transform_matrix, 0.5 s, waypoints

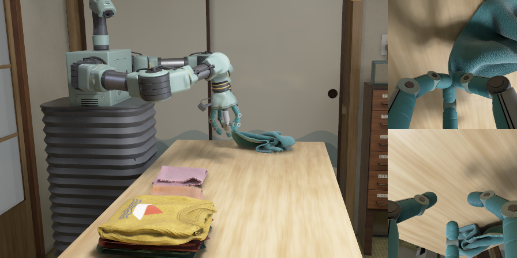R 545 -156 946, 13 12 -98, -22 97 9, 45, tips 0 -31 147, 27 15 147, -26 15 147. L 525 64 909, 11 3 -99, 94 33 12, 2, tips 0 9 144, 5 -6 143, -6 -8 143. Base. Camera 737 -1786 1290, -19 96 -20, 98 18 -3
right matrix: -0.966 -0.225 0.131 0.545 -0.210 0.970 0.122 -0.156 -0.154 0.090 -0.984 0.946; gripper: 0.045; thumb: 0.000 -0.031 0.147; index: 0.027 0.015 0.147; middle: -0.026 0.015 0.147
left matrix: -0.327 0.938 0.114 0.525 0.945 0.326 0.029 0.064 -0.010 0.117 -0.993 0.909; gripper: 0.002; thumb: 0.000 0.009 0.144; index: 0.005 -0.006 0.143; middle: -0.006 -0.008 0.143
base: 0.000 0.000 0.000

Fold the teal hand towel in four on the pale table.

right matrix: -0.966 -0.225 0.131 0.545 -0.209 0.970 0.122 -0.156 -0.154 0.090 -0.984 0.946; gripper: 0.046; thumb: 0.000 -0.031 0.146
left matrix: -0.236 0.966 0.105 0.505 0.972 0.236 0.012 0.060 -0.013 0.105 -0.994 0.969; gripper: 0.010; thumb: 0.000 -0.009 0.133; index: -0.012 0.007 0.127; middle: 0.013 0.007 0.127
